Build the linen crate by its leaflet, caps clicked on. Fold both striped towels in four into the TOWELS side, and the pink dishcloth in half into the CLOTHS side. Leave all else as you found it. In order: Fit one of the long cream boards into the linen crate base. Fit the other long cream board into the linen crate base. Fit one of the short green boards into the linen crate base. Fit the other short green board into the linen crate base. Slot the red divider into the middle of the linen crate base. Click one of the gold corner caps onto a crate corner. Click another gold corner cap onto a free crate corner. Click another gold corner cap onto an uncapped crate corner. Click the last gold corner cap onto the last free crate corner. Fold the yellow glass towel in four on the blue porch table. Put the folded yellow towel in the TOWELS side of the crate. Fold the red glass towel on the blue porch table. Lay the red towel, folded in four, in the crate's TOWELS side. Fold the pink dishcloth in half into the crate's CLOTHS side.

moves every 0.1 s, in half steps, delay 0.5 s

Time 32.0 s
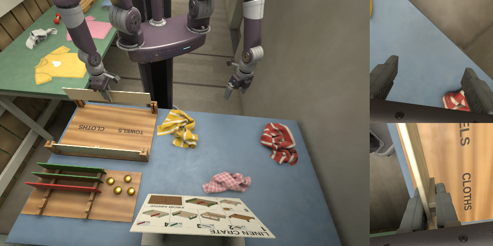C556 R412668398500600500495500400017e416542406 L572659401500600500588500548094e551545436

R501502502
hold
hold
R498502504498502501500
R497508505
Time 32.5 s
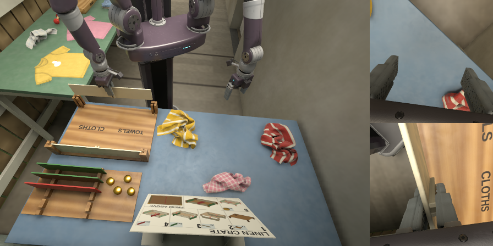C556 R412673406500600501495501400017e410546405 L572659401500600500588500548094e552545436

R495512507500502503500
R495514507498502504500
R500510506498502501500
R501506502
hold
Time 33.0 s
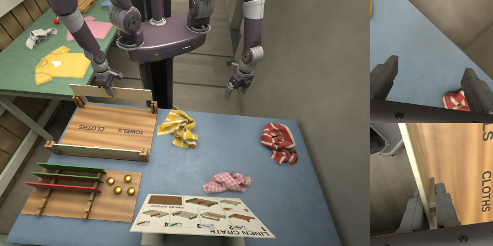C556 R412674406500600500494500400017e409547404 L572659401500600500588500548094e552545436

R500500503
hold
hold
hold
R500500503
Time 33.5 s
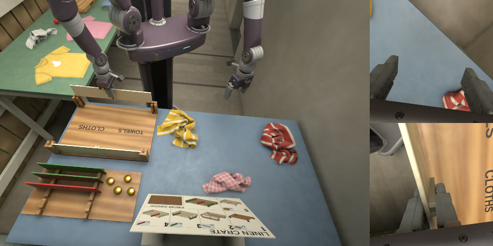C556 R411677407498600500492499400017e408551403 L572659401500600500588500548094e552545436

R500504503
R500506503
R500508503
R501508502
R501508502
R500508503
R500508503
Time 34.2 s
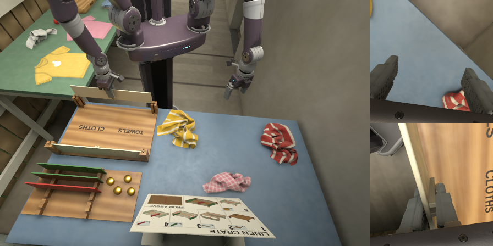C556 R411678407499600500492500400017e407552403 L572659401500600500588500548094e552545436

R500508503
R500510503
R501510502
R501508502
R500508503
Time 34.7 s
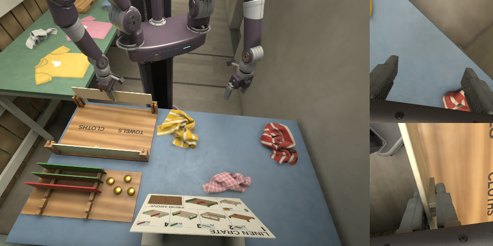C556 R411681407499600500492500400017e406555401 L572659401500600500588500548094e552545436

R500508503
R500508503
R501508502
R501508502
R501508504
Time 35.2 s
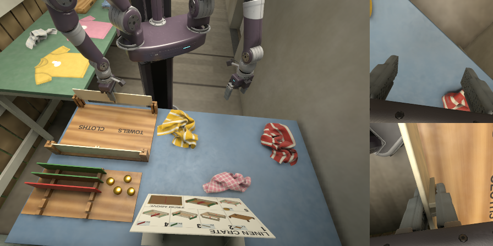C556 R411684407498600500492500400017e405559400 L572659401500600500588500548094e552545436

R500508503
R500508503
R500508503
R501508502
R501510502
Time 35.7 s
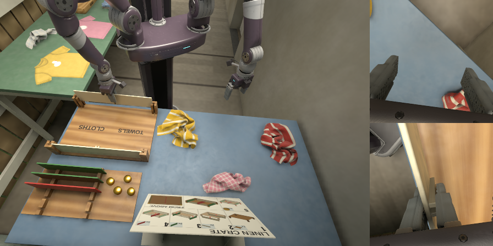C556 R411687407499600500492500400017e404562399 L572659401500600500588500548094e552545436

R500508503
R500508503
R500508503
R500508503
R501508502
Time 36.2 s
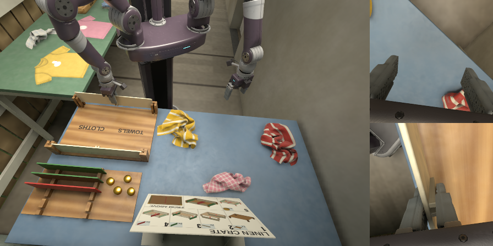C556 R411690407498600500492500400017e403565398 L572659401500600500588500548094e552545436

R501508502
R500508503
R500508503
R500508503
R501508502
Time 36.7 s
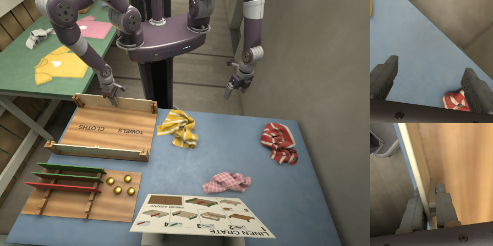C556 R411693407499600500492500400017e403569397 L572659401500600500588500548094e552545436

R501510502
R500508503
R500506503
R500506503
hold
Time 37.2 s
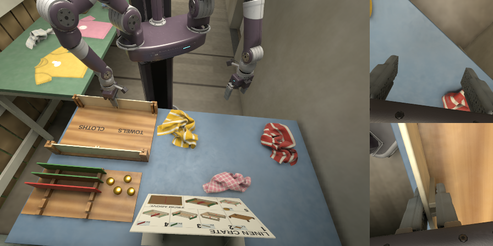C556 R411696407498600500492500400017e402572396 L572659401500600500588500548094e552545436

hold
R500498503
hold
hold
hold
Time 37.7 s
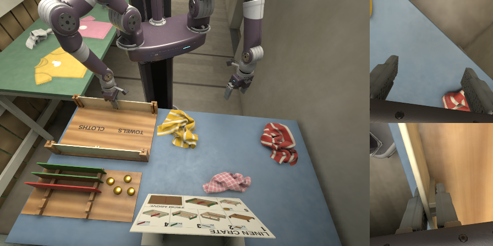C556 R411699407499600500492500400017e402574396 L572659401500600500588500548094e552545436

hold
hold
R503498503500500500510
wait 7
Re493502492 Le500502500
Re482508479 Le498500501
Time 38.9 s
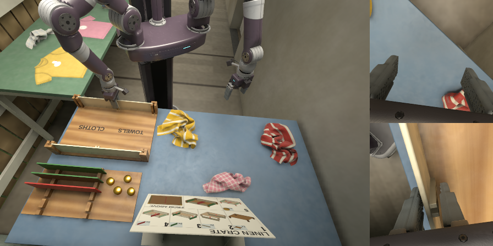C556 R411699407499600500492500400027e402574396 L572659401500600500588500548094e552545436

R498500501e475512471 Le498500501
R498500501e475514471 Le498500501
hold
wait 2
R501498502
hold
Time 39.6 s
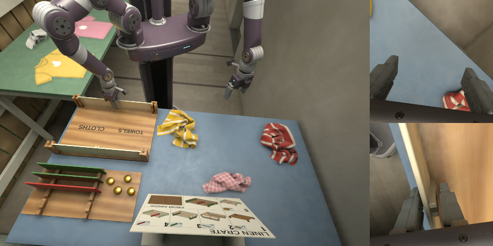C556 R411699407499600500492500400027e397576390 L572659401500600500588500548094e551545436

hold
R500478503
R500454503
R500432500500502500500
R499422493
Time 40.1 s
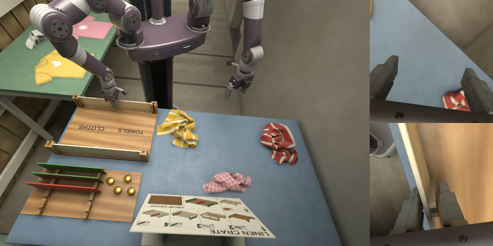C556 R411699407498600500492500400027e397576389 L572659401500600500588500548094e551545436

R495436467500504500500
R491458441500506500500
R487476424502508499500
R484488415502508499500
R483492414499508498500
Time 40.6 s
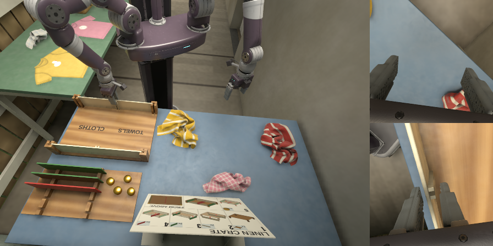C556 R411685406498600500492499400027e400561393 L572659401500600500588500548094e551545436

R485494420499508498500
R490494440500506500500
R494494463500504500500
R494494468498504501500
R493496471498504501500
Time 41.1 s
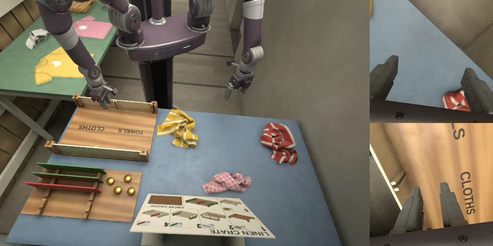C556 R407679385499600500484500401027e409553388 L572659401500600500588500548094e551545436

R495496473
R493496458501504502500
R489494435500508500500
R487492421500508500500
R487492416500508500500
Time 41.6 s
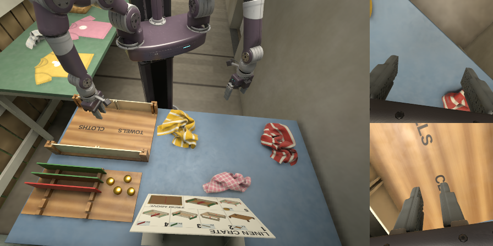C556 R405678372500600500480500402027e410553384 L572659401500600500588500548094e551545436

R488494428497508500500
R492494448497506500500
R495494470
hold
hold
